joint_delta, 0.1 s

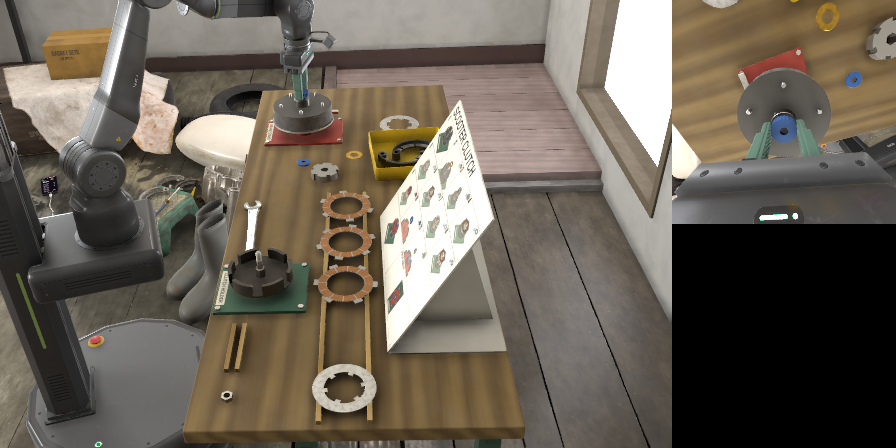R joints -24 37 66 0 78 54, 598 167 121, 0 0 -100, -50 -86 0, 34. Torso joints 362. Base. Camera 230 -1572 929, 20 80 -57, 96 -28 -4

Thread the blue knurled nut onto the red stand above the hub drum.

R500501501500498785490 B500500500
